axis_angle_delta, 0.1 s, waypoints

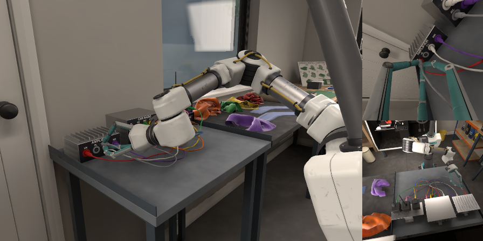R 771 115 66, 92 16 -35, -34 -6 -94, 5, tips 0 -17 199, 4 3 199, -4 2 199. Base. Camera 88 522 357, 64 -72 -26, -75 -66 0

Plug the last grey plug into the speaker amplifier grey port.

position: 1.2 -0.4 -1.6; rotation: 0.04 -0.38 -0.93 6.5; gripper: 0.9; thumb: 0.0 1.2 -0.4; index: -1.5 -0.9 -0.7; middle: 1.6 -0.9 -0.8
base: 0.0 0.0 0.0
